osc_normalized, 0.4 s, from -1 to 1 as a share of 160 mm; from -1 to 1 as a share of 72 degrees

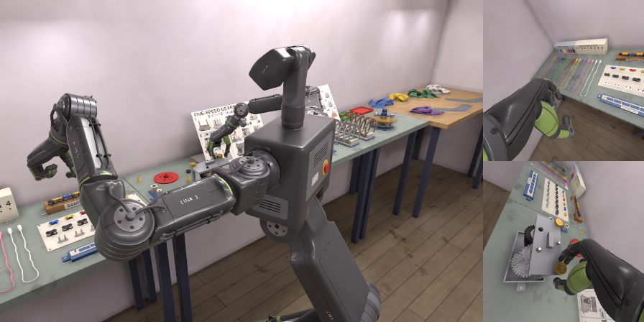R 480 -307 154, 1 0 -100, 72 70 0, 37, tips 15 21 124, 24 73 125, 6 73 126, -10 41 66, -22 39 60. L 459 433 375, 9 -15 -98, -86 -50 0, 23, tips 17 -20 107, 16 -73 108, 6 -44 74, -10 -40 66, -22 -39 60. Base. Camera -314 852 769, 46 -78 -42, -86 -50 -1

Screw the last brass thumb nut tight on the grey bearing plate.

[0.003, 0.001, 0.004, 0.000, 0.001, 0.231, 0.44, -0.001, 0.025, 0.000, -0.001, -0.037, -0.001, 0.000, -0.043, -0.001, 0.000, 0.000, 0.000, 0.000, 0.000, 0.000, 0.003, -0.001, -0.001, 0.000, 0.000, 0.000, 0.52, 0.000, 0.000, 0.000, 0.000, 0.000, 0.000, 0.000, 0.000, 0.000, 0.000, 0.000, 0.000, 0.000, 0.000, 0.000, 0.000, 0.000, 0.000]
